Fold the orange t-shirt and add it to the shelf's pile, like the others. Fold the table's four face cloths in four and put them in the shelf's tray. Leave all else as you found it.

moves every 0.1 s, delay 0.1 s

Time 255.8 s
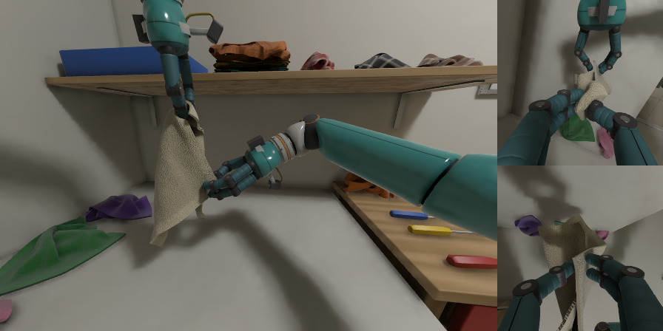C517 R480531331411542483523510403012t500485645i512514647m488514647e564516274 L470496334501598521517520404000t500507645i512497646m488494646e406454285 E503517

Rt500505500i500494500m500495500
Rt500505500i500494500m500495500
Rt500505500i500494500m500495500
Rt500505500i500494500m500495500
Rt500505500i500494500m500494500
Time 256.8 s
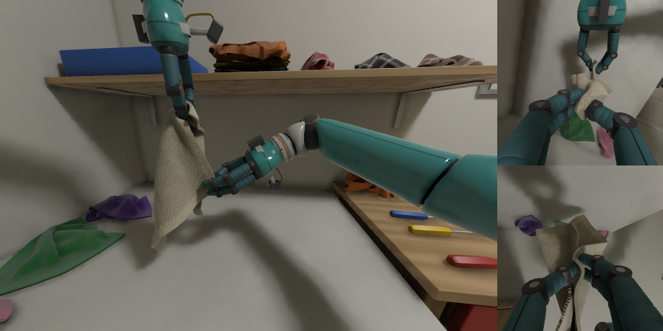C517 R480531331411542483523510403000t500491647i512505648m488506648e564516274 L470496334501598521517520404000t500507645i512497646m488494646e406454285 E503517

Rt500536475i500470482m500472482
Rm500473483
hold
Ri500472483
Rt500533477
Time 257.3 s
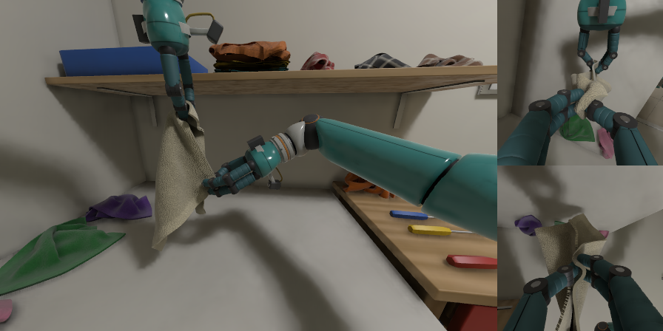C517 R480531331411542483523510403000t500493646i512504647m488505647e564516274 L470496334501598521517520404000t500507645i512497646m488494646e406454285 E503517

hold
hold
hold
hold
hold
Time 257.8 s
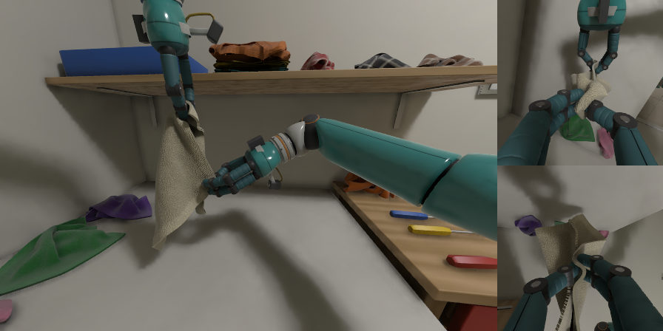C517 R480531331411542483523510403000t500493646i512504647m488505647e564516274 L470496334501598521517520404000t500507645i512497646m488494646e406454285 E503517

hold
hold
hold
R501499499500500499500 L500500500500497500500
R503499499500501498500 L500501499500494499500
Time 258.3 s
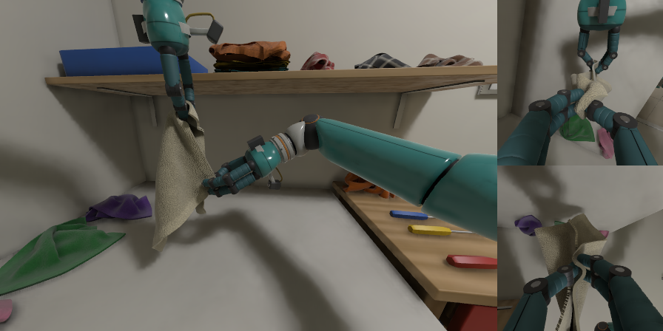C517 R480531331411542483523509403000t500493646i512504647m488505647e564516274 L470496334501598521519520404000t500507645i512497646m488494646e406454285 E503517

R504498498500502496500 L500501499500491499500
R505497498500503495500 L500501499499488498500
R506496498500503495500 L500501499499486497500
R507497498500503495500 L500502498500486497500
R506496497499503495500 L500502498500485498500
